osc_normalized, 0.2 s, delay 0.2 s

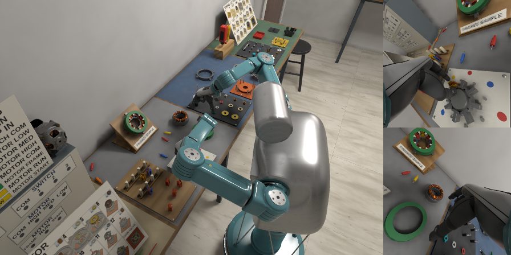R 468 -299 123, 0 0 -100, 97 -26 0, 72, tips 16 -12 123, 15 106 124, 6 43 74. L 488 -18 48, -3 -2 -100, -82 -57 3, 15, tips 15 -26 124, 15 -67 126, 7 -45 65. Base. Camera 245 750 1062, 18 -68 -71, -97 -26 0

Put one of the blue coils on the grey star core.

[0.000, 0.000, 0.000, 0.000, 0.000, 0.000, -0.50, 0.000, 0.000, 0.000, 0.000, 0.000, 0.000, 0.000, 0.000, 0.000, 0.062, 0.120, 0.104, 0.000, -0.001, -0.107, 0.72, 0.000, 0.000, 0.000, 0.000, 0.000, 0.000, -0.006, 0.000, 0.010, 0.000, 0.000, 0.000]
